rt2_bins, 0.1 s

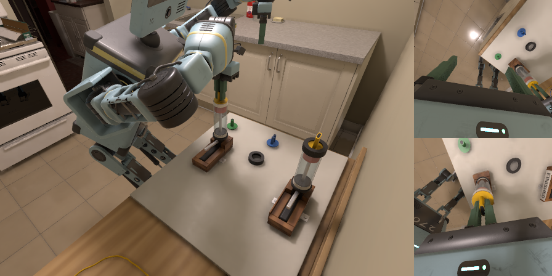R 400 -99 265, -1 0 -100, 90 -44 0, 9. L 516 189 378, 0 0 -100, 0 -100 0, 110. Base. Camera 516 -781 657, -18 74 -64, 98 21 -4

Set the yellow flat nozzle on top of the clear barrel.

0 128 128 128 128 128 128 179 128 128 128 128 128 128 0 128 128 128
